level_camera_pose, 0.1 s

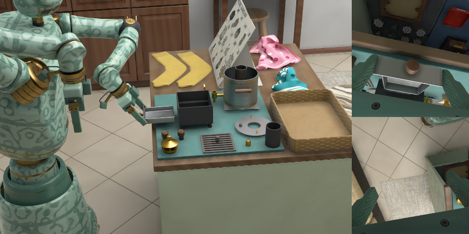R -308 738 1267, 0 100 0, -8 0 100, 110. L -164 970 1667, 57 82 4, -6 -1 100, 100. Base. Camera 1024, -2 51 86, 100 4 0
R423685567500600500492500600110 L459743667557582504494499600100 B500500500

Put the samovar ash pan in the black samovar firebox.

L460742667557582504494499600089
